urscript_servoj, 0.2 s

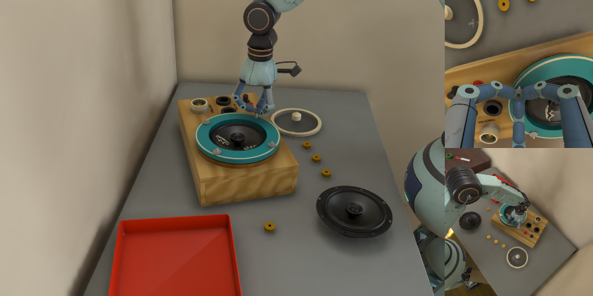R joints 3 30 102 1 45 -78, 501 -22 135, 0 0 -100, 26 96 0, 13, tips 0 -15 132, 12 7 132, -13 7 132. Torso joints 318. Base. Camera 318 918 688, 23 -78 -58, -96 -28 1
servoj([0.0450, 0.5152, 1.7734, 0.0106, 0.7770, -1.3566])
rq_move(231)
set_thumb([0.000, -0.015, 0.132])
set_index([0.012, 0.007, 0.132])
set_middle([-0.013, 0.007, 0.132])
set_torso([0.318])
set_base([0.000, 0.000, 0.0000])

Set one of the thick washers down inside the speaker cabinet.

servoj([0.0838, 0.4929, 1.7814, 0.0152, 0.7935, -1.3979])
rq_move(255)
set_thumb([0.000, -0.012, 0.130])
set_index([0.007, 0.005, 0.129])
set_middle([-0.009, 0.005, 0.129])
